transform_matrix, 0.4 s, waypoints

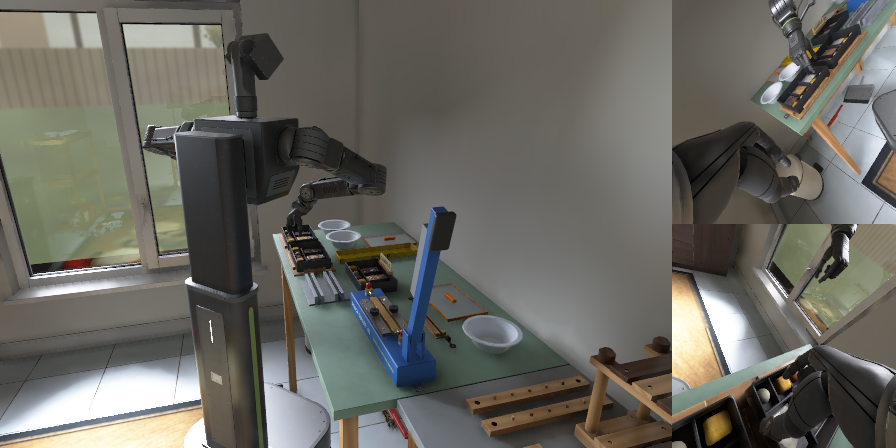R 386 82 75, -12 -7 -99, 27 96 -10, 35, tips 12 7 104, 13 72 105, 5 37 62, -8 34 55, -18 33 50. L 424 442 140, -1 0 -100, -50 86 0, 5, tips 12 -26 104, 13 -52 106, 5 -36 63, -9 -34 55, -18 -33 50. Base. Camera -903 -905 652, 81 50 -32, 52 -86 -2
right matrix: -0.956 0.266 -0.124 0.386 0.276 0.958 -0.071 0.082 0.100 -0.102 -0.990 0.075; gripper: 0.035; thumb: 0.012 0.007 0.104; index: 0.013 0.072 0.105; middle: 0.005 0.037 0.062; ring: -0.008 0.034 0.055; little: -0.018 0.033 0.050
left matrix: -0.864 -0.503 -0.005 0.424 -0.503 0.864 -0.001 0.442 0.005 0.002 -1.000 0.140; gripper: 0.005; thumb: 0.012 -0.026 0.104; index: 0.013 -0.052 0.106; middle: 0.005 -0.036 0.063; ring: -0.009 -0.034 0.055; little: -0.018 -0.033 0.050
base: 0.000 0.000 0.000

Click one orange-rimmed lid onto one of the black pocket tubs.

right matrix: -0.952 0.250 -0.175 0.362 0.269 0.958 -0.096 0.060 0.144 -0.139 -0.980 0.048; gripper: 0.036; thumb: 0.012 0.006 0.104
left matrix: -0.864 -0.503 -0.005 0.424 -0.503 0.864 0.000 0.442 0.004 0.002 -1.000 0.140; thumb: 0.013 -0.026 0.104
